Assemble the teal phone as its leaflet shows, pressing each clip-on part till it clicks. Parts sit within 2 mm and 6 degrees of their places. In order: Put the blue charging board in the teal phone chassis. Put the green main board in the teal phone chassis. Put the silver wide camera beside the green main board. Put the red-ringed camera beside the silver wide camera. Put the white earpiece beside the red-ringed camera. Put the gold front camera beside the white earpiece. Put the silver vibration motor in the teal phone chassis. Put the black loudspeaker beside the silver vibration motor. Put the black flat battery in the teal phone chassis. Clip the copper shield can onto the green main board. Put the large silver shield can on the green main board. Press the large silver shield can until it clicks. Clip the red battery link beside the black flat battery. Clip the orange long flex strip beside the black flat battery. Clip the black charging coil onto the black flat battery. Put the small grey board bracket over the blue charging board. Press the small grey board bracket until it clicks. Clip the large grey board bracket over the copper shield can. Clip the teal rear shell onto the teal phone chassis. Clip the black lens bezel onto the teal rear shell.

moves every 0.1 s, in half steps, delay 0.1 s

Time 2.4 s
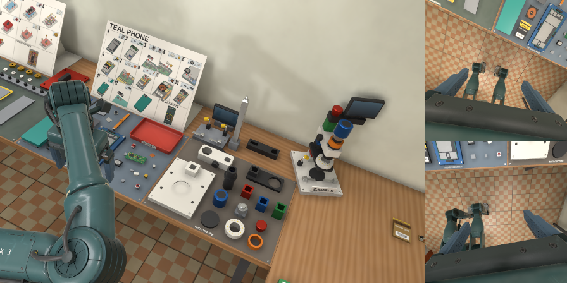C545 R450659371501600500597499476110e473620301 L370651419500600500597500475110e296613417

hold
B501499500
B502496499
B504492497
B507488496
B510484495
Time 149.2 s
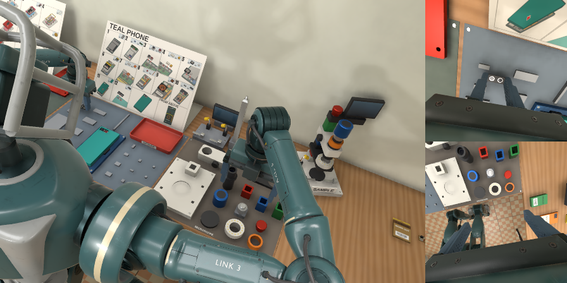C545 R544659367501600500591499459110e555620294 L410719495500600500591500459034e358644444

L543470447
L551482438
L558496431498502500500
L562500426
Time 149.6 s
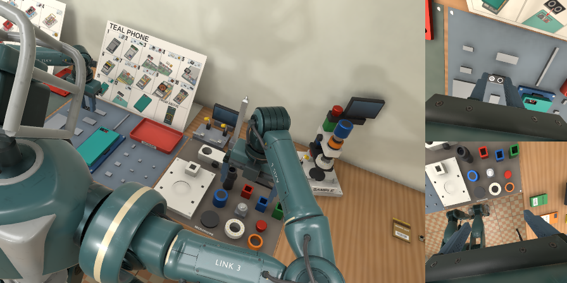C545 R544659367501600500591499459110e555620294 L420714483499600500591500459034e359641444

L560500428
L552500440e525494506
L539502452500502500500e521490505
L527504466e515498504
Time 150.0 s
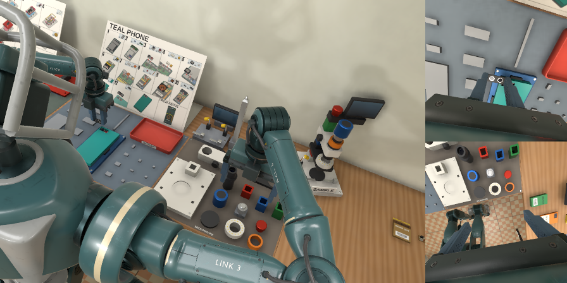C545 R544659367501600500591499459110e555620294 L432714468499600500591501458034e364640446

L519506477
L508510489
L502512498
hold
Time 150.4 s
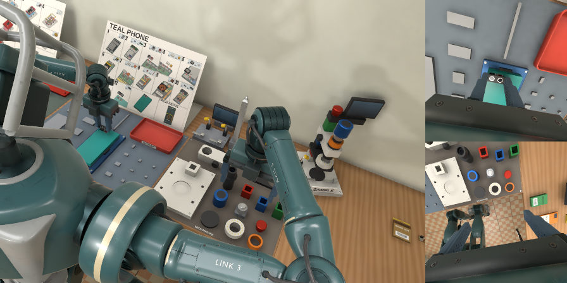C545 R544659367501600500591499459110e555620294 L436716464499600500591501458034e365641446

L500502500
hold
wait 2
L500502502
L500506502
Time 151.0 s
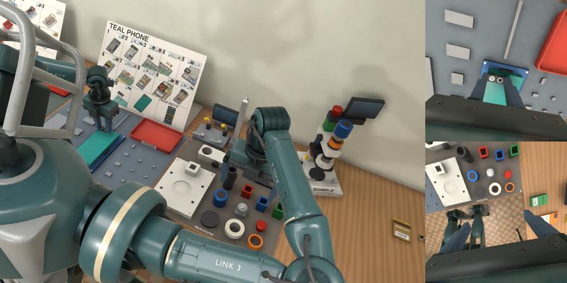C545 R544659367501600500591499459110e555620294 L436716464499600500591501458034e365642446

L500510500
L500512500
L500514500
L500518500
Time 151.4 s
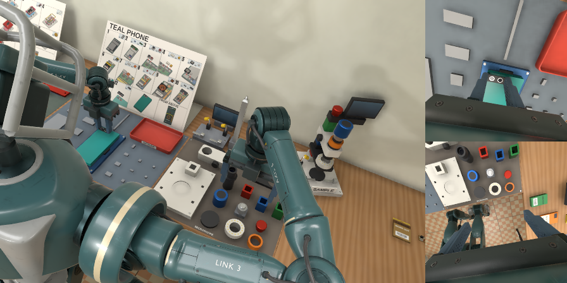C545 R544659367501600500591499459110e555620294 L436717464499600500591501458034e366642446

L500524500
L500526500
L498528500
hold
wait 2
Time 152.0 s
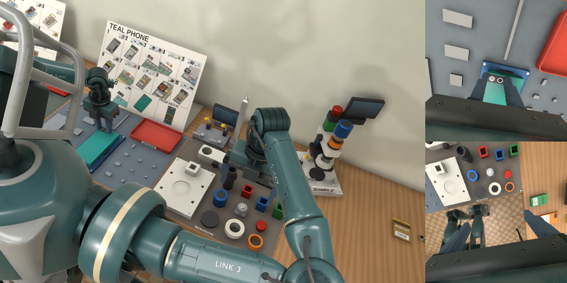C545 R544659367501600500591500459110e555620294 L436718464500600500591500458034e366642446

hold
L500514500
L500504500500500500510
L500502500500500500504
hold
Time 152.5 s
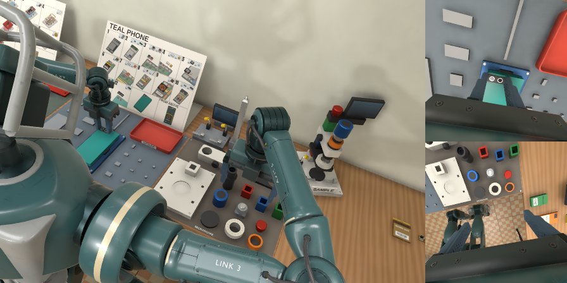C545 R544659367501600500591499459110e555620294 L435718464499600500591501458043e365642446

hold
hold
hold
L500492500
L498480498
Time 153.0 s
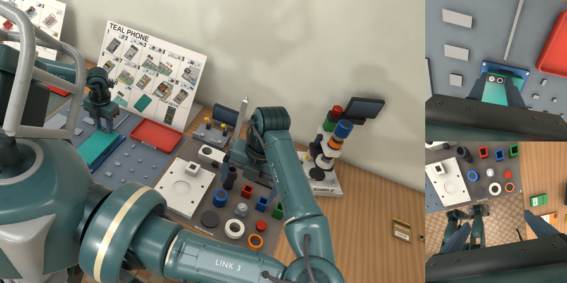C545 R544659367501600500591499459110e555620294 L436717464499600500591500458038e365642446

L491468495
L480460487500500500540
L468454478500500500540
L457448472500500500540
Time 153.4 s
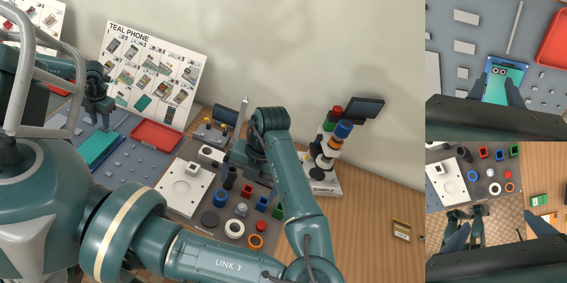C545 R544659367501600500591499459110e555620294 L431709461500600500591501458038e360638445

L448440465500500500540
L444432462500500500540e437468471
L450430465498500500540
L459432472498500500540
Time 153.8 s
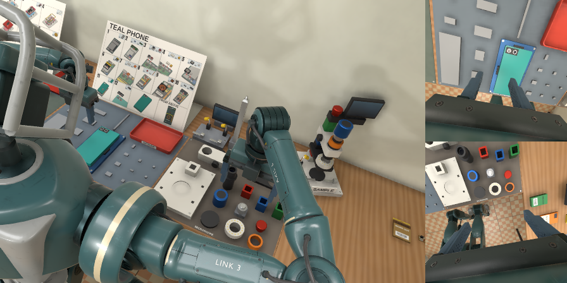C545 R544659367501600500591499459110e555620294 L420694454500600500591500458063e346632439

L471444480498500500540
L482460489498500502538
L491478495
L498494498500500500500
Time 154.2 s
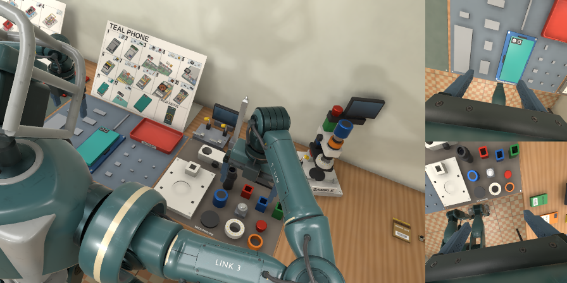C545 R544659367501600500591499459110e555620294 L415685451499600500591500458099e342630436

hold
hold
hold
hold
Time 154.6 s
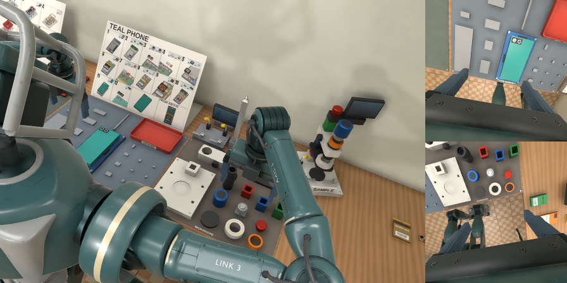C545 R544659367501600500591499459110e555620294 L415685451500600500591500458110e341630436

L500500500
hold
hold
hold
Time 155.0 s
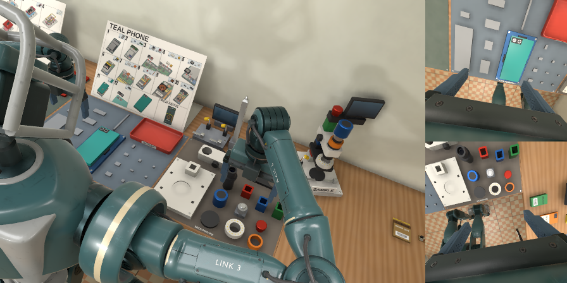C545 R544659367501600500591499459110e555620294 L415685451500600500591500458110e342630436

hold
hold
hold
hold
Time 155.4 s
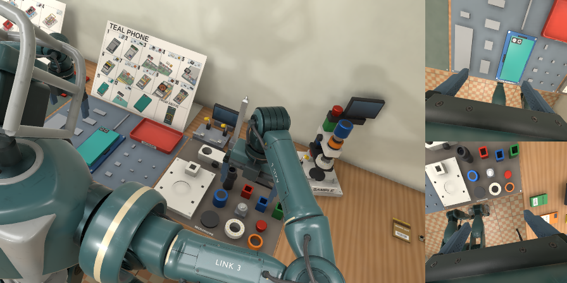C545 R544659367501600500591499459110e555620294 L415685451500600500591500458110e342630436

done
